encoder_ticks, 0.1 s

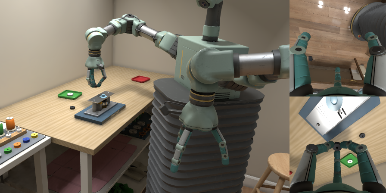R joints 119 59 -123 110 -107 93 -145, 445 -344 122, 0 0 -100, 95 -30 0, 18, tips 0 -19 146, 14 7 145, -16 7 145. L joints 15 112 -13 131 -100 93 -84, 280 428 176, 0 0 -100, 0 -100 0, 142, tips 0 82 147, 71 -41 147, -71 -41 147. Torso joints 304. Base. Camera 599 954 555, -29 -89 -35, -96 29 6
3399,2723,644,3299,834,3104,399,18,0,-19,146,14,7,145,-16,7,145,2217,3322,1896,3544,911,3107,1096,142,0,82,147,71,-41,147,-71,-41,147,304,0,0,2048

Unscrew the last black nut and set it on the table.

3343,2690,649,3147,845,3083,429,4,0,-7,141,3,-1,139,-5,-1,139,2218,3323,1896,3544,911,3107,1096,142,0,82,147,71,-41,147,-71,-41,147,304,0,0,2048
